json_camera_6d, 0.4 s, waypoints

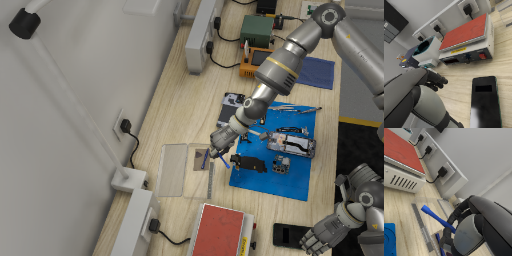R 88 90 1093, -13 62 77, -85 33 -40, 0, tips 14 33 90, 15 51 91, 5 38 54, -8 34 49, -18 34 45. L 336 284 905, 9 51 85, 86 -47 20, 81, tips 13 10 103, 18 -89 104, 3 -89 105, -11 -90 102, -24 -88 86. Camera 1071, -9 -51 -85
{"right": {"position": [0.088, 0.090, 1.093], "rotation": [0.504, 0.711, -0.490, -0.854, 0.327, -0.404], "gripper": 0.000, "thumb": [0.014, 0.033, 0.090], "index": [0.015, 0.051, 0.091], "middle": [0.005, 0.038, 0.054], "ring": [-0.008, 0.034, 0.049], "little": [-0.018, 0.034, 0.045]}, "left": {"position": [0.336, 0.284, 0.905], "rotation": [-0.505, -0.716, 0.481, 0.858, -0.474, 0.195], "gripper": 0.081, "thumb": [0.013, 0.010, 0.103], "index": [0.018, -0.089, 0.104], "middle": [0.003, -0.089, 0.105], "ring": [-0.011, -0.090, 0.102], "little": [-0.024, -0.088, 0.086]}}

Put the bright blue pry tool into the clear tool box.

{"right": {"position": [0.012, 0.149, 1.088], "rotation": [0.330, 0.790, -0.517, -0.939, 0.328, -0.098], "gripper": 0.000, "thumb": [0.015, 0.035, 0.090], "index": [0.016, 0.048, 0.090], "middle": [0.005, 0.038, 0.054], "ring": [-0.009, 0.035, 0.048], "little": [-0.018, 0.035, 0.044]}, "left": {"position": [0.336, 0.284, 0.905], "rotation": [-0.505, -0.716, 0.482, 0.858, -0.475, 0.195], "gripper": 0.081, "thumb": [0.013, 0.010, 0.103], "index": [0.018, -0.089, 0.104], "middle": [0.003, -0.089, 0.105], "ring": [-0.011, -0.090, 0.102], "little": [-0.024, -0.088, 0.086]}}
